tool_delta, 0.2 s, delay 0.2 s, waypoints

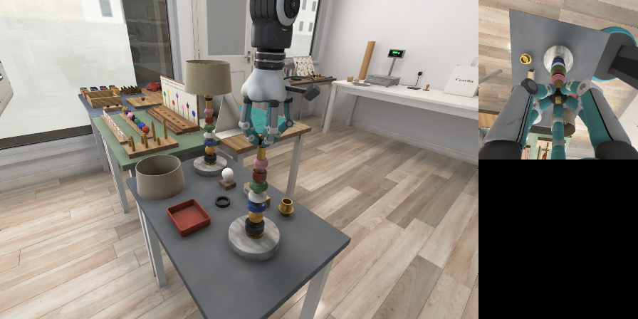R 61 199 478, 0 100 0, -100 0 8, 24, tips 0 -21 146, 19 -7 146, 12 16 146, -11 15 146, -19 -6 146. Base. Camera 528, 2 48 88, 100 -4 0

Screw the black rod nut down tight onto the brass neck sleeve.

R501501502500500599485t500509496i489504495m493490494r507491495l508505496 B500500500
